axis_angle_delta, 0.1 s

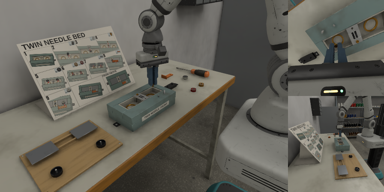R 467 105 906, 0 0 -100, 43 90 0, 8. Base. Camera 38 640 1229, 58 -65 -49, -76 -65 -4

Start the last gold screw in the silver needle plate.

position: -0.6 4.1 -0.5; rotation: 0.00 0.00 1.00 18.5; gripper: 0.0
